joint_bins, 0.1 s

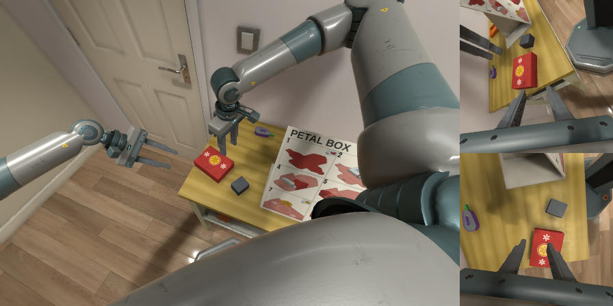R joints 102 37 -117 126 -94 69 -122, 479 -168 138, 0 -1 -100, -48 88 -1, 50. L joints 65 42 -81 104 -76 56 -103, 534 48 103, -15 -68 -72, -50 68 -53, 50. Torso joints 708. Base. Head -22 55. Camera 122 -27 660, 52 -22 -83, -38 -93 0

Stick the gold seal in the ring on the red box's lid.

done
